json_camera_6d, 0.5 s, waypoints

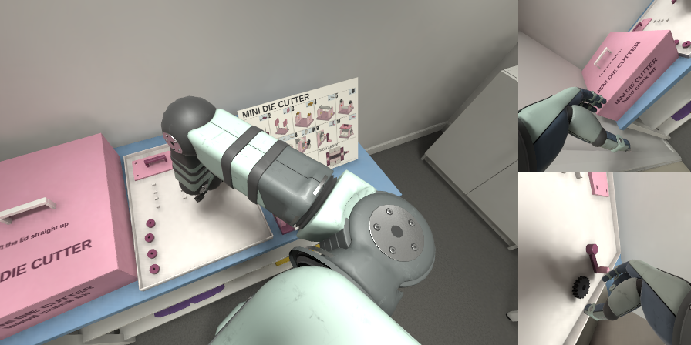R -99 1 836, 47 32 83, -38 -77 51, 33, tips 13 8 104, 12 71 105, 5 36 62, -9 34 55. L -528 375 341, -1 53 85, 42 78 -47, 73, tips 13 3 105, 17 -82 106, 4 -82 105, -11 -82 102. Base. Head -45 56. Camera 740, 0 -56 -83
{"right": {"position": [-0.099, 0.001, 0.836], "rotation": [-0.797, 0.556, 0.237, -0.384, -0.768, 0.512], "gripper": 0.033, "thumb": [0.013, 0.008, 0.104], "index": [0.012, 0.071, 0.105], "middle": [0.005, 0.036, 0.062], "ring": [-0.009, 0.034, 0.055]}, "left": {"position": [-0.528, 0.375, 0.341], "rotation": [0.909, -0.348, 0.230, 0.418, 0.776, -0.473], "gripper": 0.073, "thumb": [0.013, 0.003, 0.105], "index": [0.017, -0.082, 0.106], "middle": [0.004, -0.082, 0.105], "ring": [-0.011, -0.082, 0.102]}, "base": [0.000, 0.000, 0.000], "head": [-0.785, 0.978]}

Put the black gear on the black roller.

{"right": {"position": [-0.098, 0.018, 0.860], "rotation": [-0.795, 0.557, 0.241, -0.384, -0.769, 0.512], "gripper": 0.033, "thumb": [0.013, 0.008, 0.104], "index": [0.012, 0.070, 0.105], "middle": [0.005, 0.036, 0.062], "ring": [-0.009, 0.034, 0.055]}, "left": {"position": [-0.528, 0.375, 0.341], "rotation": [0.909, -0.349, 0.230, 0.417, 0.776, -0.473], "gripper": 0.073, "thumb": [0.013, 0.003, 0.105], "index": [0.017, -0.081, 0.106], "middle": [0.004, -0.082, 0.105], "ring": [-0.011, -0.083, 0.102]}, "base": [0.000, 0.000, 0.000], "head": [-0.784, 0.978]}
